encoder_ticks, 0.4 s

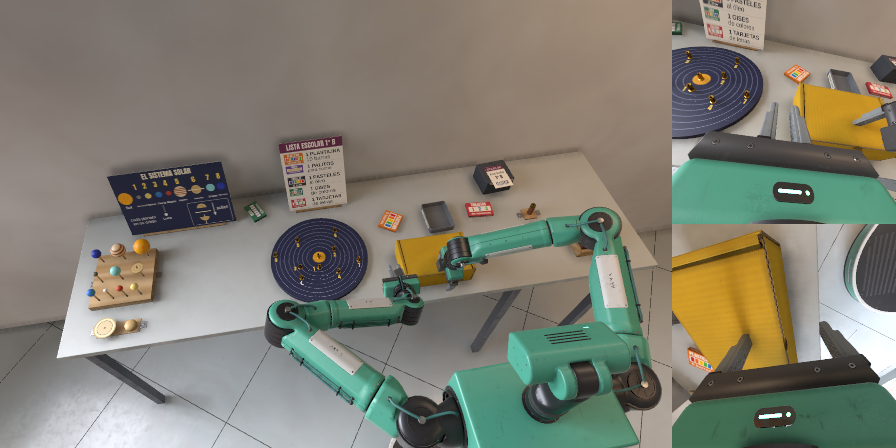R joints 103 17 -114 102 -93 66 -4, 570 -16 85, 18 0 -98, -98 2 -18, 101. L joints 94 46 -113 134 11 -80 105, 580 167 157, 90 -4 -43, -3 -100 1, 18. Torso joints 638. Base. Camera -96 427 1414, 58 -6 -81, -16 -99 -4
3224,2244,746,3207,995,2804,2002,101,3116,2573,757,3567,2174,1140,3239,18,638,0,0,2048

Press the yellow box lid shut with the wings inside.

3246,2261,761,3213,1015,2822,1984,61,3143,2569,765,3543,2258,1189,3184,0,638,0,0,2048
